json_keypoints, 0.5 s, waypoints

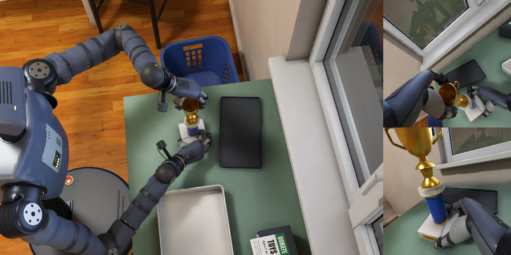R 543 156 25, -2 78 -63, 97 18 19, 81, tips 16 0 126, 23 88 129, 4 104 126, -12 103 122, -28 99 105. L 546 173 239, 0 0 -100, -99 -10 0, 54, tips 15 -12 125, 24 -80 126, 6 -82 126, -10 -40 66, -21 -39 59. Base. Camera 590 -575 1607, -3 44 -90, 100 -3 -4
{"right": {"points": [545.2, 62.4, 99.8, 494.0, 147.1, 15.1, 592.0, 165.0, 34.5], "thumb": [15.9, -0.5, 125.9], "index": [22.7, 88.1, 128.6], "middle": [4.4, 104.0, 126.4], "ring": [-12.1, 102.8, 122.1], "little": [-28.0, 98.5, 105.4]}, "left": {"points": [545.5, 173.0, 359.3, 508.6, 168.9, 239.3, 582.5, 176.5, 239.3], "thumb": [15.0, -11.7, 124.5], "index": [24.1, -80.3, 125.7], "middle": [6.1, -81.7, 125.8], "ring": [-9.7, -40.3, 65.5], "little": [-21.2, -39.0, 59.4]}, "base": [0.0, 0.0, 0.000]}

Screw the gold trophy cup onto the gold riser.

{"right": {"points": [546.4, 63.4, 99.9, 501.2, 148.5, 16.3, 585.0, 164.0, 31.6], "thumb": [16.5, 35.5, 124.9], "index": [17.6, 84.5, 128.5], "middle": [6.8, 83.1, 126.4], "ring": [-8.5, 88.5, 124.9], "little": [-27.5, 98.2, 105.0]}, "left": {"points": [545.8, 172.9, 358.9, 518.6, 172.2, 238.8, 573.1, 173.0, 238.9], "thumb": [19.1, -54.6, 112.8], "index": [21.9, -57.4, 120.9], "middle": [6.1, -59.1, 119.2], "ring": [-9.7, -40.3, 61.4], "little": [-20.2, -39.0, 56.3]}}
